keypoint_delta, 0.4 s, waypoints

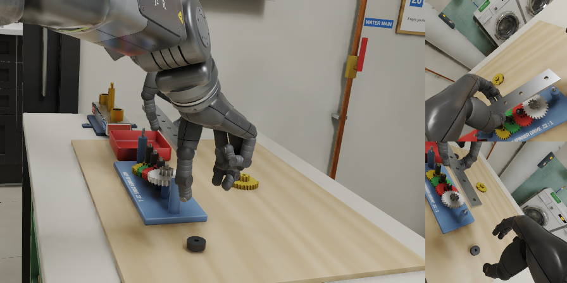R 16 244 643, 0 100 0, 63 0 77, 58, tips 15 10 124, 24 83 125, 7 83 125, -10 40 66, -21 39 59. L -53 224 858, 0 100 0, -94 0 -35, 23, tips 15 -27 124, 24 -65 126, 6 -65 125, -10 -43 56, -22 -42 51. Base. Camera 355, 3 28 96, 99 -10 0

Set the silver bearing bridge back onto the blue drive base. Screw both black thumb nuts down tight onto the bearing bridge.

R499500501498499497504499504t500499500i500500500m500500500r500500500l500500500 L500500497516501505488500495t502478493i498511497m499509497r500500500l500500500 B500500500
